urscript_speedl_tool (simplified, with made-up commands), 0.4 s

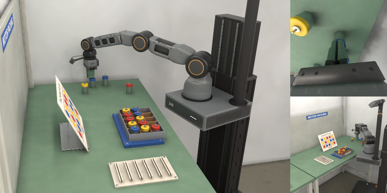R -293 696 1897, 1 100 1, -42 0 91, 3. Base. Camera 770, 1 40 92, 100 -3 0

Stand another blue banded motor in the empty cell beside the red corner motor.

speedl(in_tool([-0.001, -0.001, -0.056, 0.00, 0.00, 0.00]), a=5)
rq_move(254)
set_base([0.000, 0.000, 0.000])
